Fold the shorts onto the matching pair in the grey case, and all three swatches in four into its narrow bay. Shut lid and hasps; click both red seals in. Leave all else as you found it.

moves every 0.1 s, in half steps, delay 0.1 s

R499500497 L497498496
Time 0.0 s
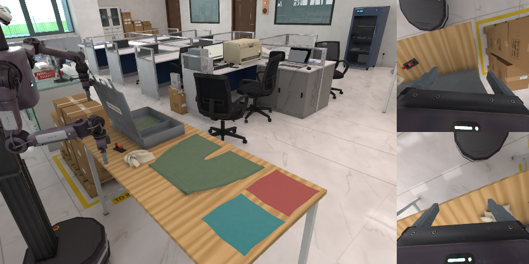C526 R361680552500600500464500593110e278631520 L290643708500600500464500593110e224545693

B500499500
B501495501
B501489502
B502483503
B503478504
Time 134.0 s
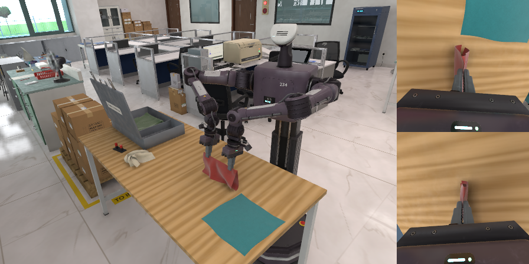C526 R502692561486598489576518562002e485594631 L529692528486598489423482438002e593597495

R525522520494500506500e501526519 L526524519494500506500
R525522520494500506500e501520514 L526522519494500508500
R526522519494500508500e502518510 L528522519494500508500
R526522519494500508500e504518509 L526522519494500506500
R526522519494500508500e506524514 L526522519494500506500
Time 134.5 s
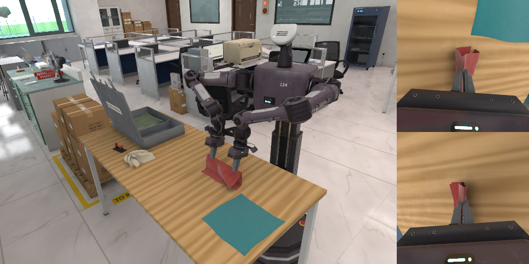C526 R508699567480597483575526561002e486599635 L535699533479596484425474440002e594601495

R526522519494500508500 L526522519494500508500
R526522519493500510500 L526522519493500510500
R526522519493500510500e508524523 L525522520493500510500
R525520518493500510500 L525522518493500510500
R525520518491500509500 L524522519493500510500
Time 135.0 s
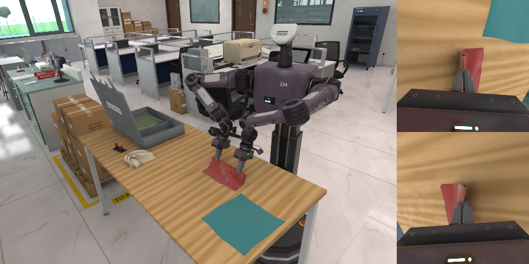C526 R515706571473594478573535559002e488605639 L542705538472593478427464441002e592605497

R526520516491500509500e514514537 L524522519493500510500
R524518515491498509500 L523518517494500508500
R520516513494498508500 L518514512494500508500
R513512509494500508500 L517514511494500508500
R512512507492500507500e491522466 L515514510494500506500
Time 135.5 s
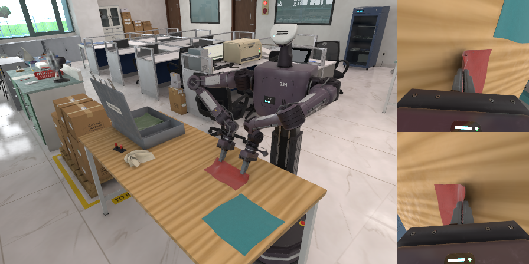C526 R520711576465589472569545557002e491609646 L547711543464589472431454444002e589610501

R511510508494500508513e492530464 L513512509495500504513e495522513
R509504509e498524478 L511506508496500503500e499520506
R504496505498500504528e502512496 L509498505499500502528
R505490503e503506506 L507492504
R507490504e503504511 L507490504
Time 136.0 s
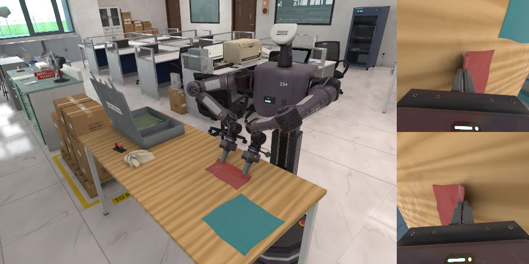C526 R522713578462587469567550555006e489615639 L550714545461587469433450446002e588615504

R505492503e507504517 L505492503
Re510508524
R504498500e512510524
Re513510527
Re512508524
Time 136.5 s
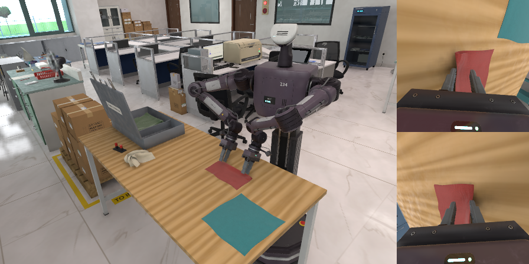C526 R523712579461587468567550555030e491617644 L550712545461587469433450446030e588614504

Re511506522
Re513506523
Re510506519
Re510506519
Re512506520
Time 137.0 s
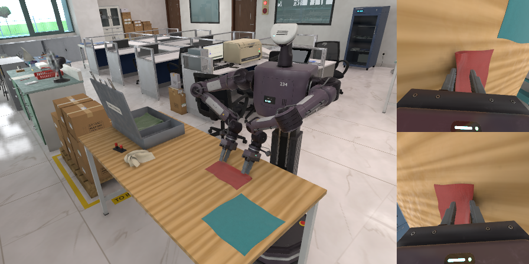C526 R523712579461587468567550555030e495620649 L550712545461587469433450446030e588614504

Re512504520
R504498502500502500510 L504498502500500500510
R507494504502500496500e506488514 L505492503501500498500
R510488503503500495500 L507488504505500496500
R512484504504500493500 L509484505506500494500
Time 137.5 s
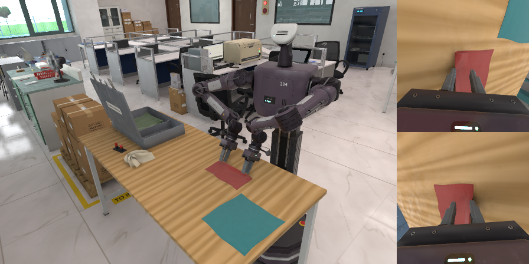C526 R523712579462587469568549555030e498620654 L551712546462587469432451445030e588614503

R511482501506500492500 L509484505506500492500
R512484504506500492500 L505484503506500492500
R512484504506500492500 L504484502506500492500
R515484501506498489500 L505482503506500492500e503480490
R505482507507498490500 L505480503506500492500e501476494
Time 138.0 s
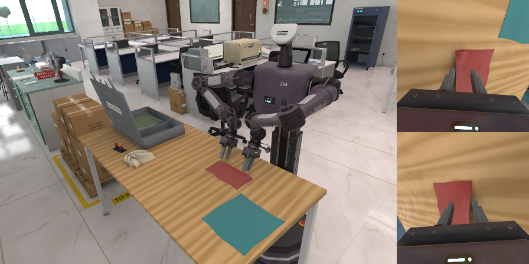C526 R525707579469591473571541557040e497611656 L552708546468591474429459443040e590611500

R502482508508500493500 L504478502506500492500e502474492
R502482505508500493500e500532487 L504480502506500492500e503474495
R499482506508500493500e509536496 L504480502506500494500e503476495
R500490509506502497500 L504488500503500495500e500484496
R501496503503502499500 L503496499501500498500e501494498
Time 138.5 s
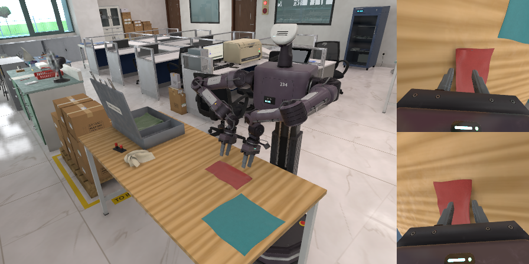C526 R525702580476595479573532560040e496616654 L552702547475595480426468441040e591604498

L502498501e501502498
hold
hold
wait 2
R504498500
hold
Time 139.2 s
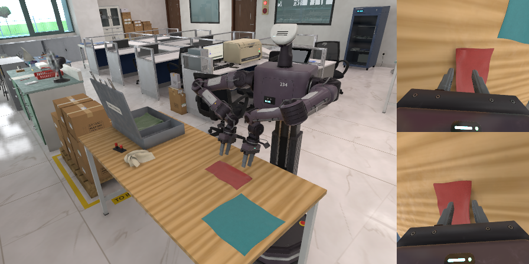C526 R525702580476595480574531560040e496617653 L552702547476595480426469440040e591604498

R504498500
hold
R503498499
hold
R504492493501500498500 L501494494501500498500
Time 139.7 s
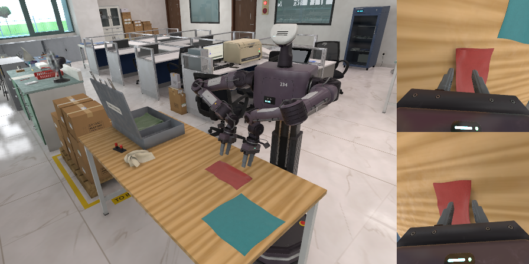C526 R525702580476595480574531560040e496618653 L552702547476595480426469440040e591604498

R501482480502500496500 L500482482504500497500e513476484
R501476473505500496500e489536453 L498476474505500496500e515462481
R501480478505500496500e478504448 L499480477505500496500e512466486
R499484481504500497500e470478450 L500484482505500496500e510474490
R499484486504500497500e471468453 L501484485
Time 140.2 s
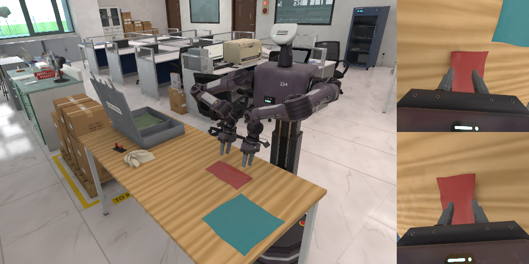C526 R525697575480596483575527561040e494623644 L552698542479596483425473440040e594598495

R499482486504500497500e476466456 L499482484502500496500
R499482484504500497500e479470462 L499484484502500496500
R499480477505500496500e480466457 L500480479505500496500
R497470467506500494500e480458449 L498472470506500494500
R497462460506500492500e481446447 L497464460506500492500
